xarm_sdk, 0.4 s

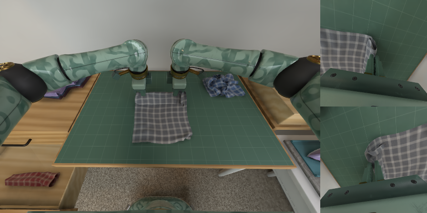R 577 -70 886, 16 1 -99, -99 0 -16, 8. L 574 80 885, 15 0 -99, 99 0 15, 2. Base. Head 0 52. Camera 178 0 1281, 62 0 -78, 0 -100 0
right.set_servo_cartesian([576.8, -70.1, 886.4, -171.1, 0.4, -89.9])
right.set_gripper_position(61)
left.set_servo_cartesian([574.1, 79.5, 885.1, 171.1, 0.1, 89.9])
left.set_gripper_position(19)
base.move(0.0, 0.0, 0.0)
head.move(0.1, 51.6)

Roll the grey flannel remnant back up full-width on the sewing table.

right.set_servo_cartesian([596.3, -70.2, 860.4, -167.9, 0.4, -90.4])
right.set_gripper_position(39)
left.set_servo_cartesian([593.0, 79.2, 859.1, 167.8, -0.1, 89.9])
left.set_gripper_position(42)
head.move(0.1, 51.7)
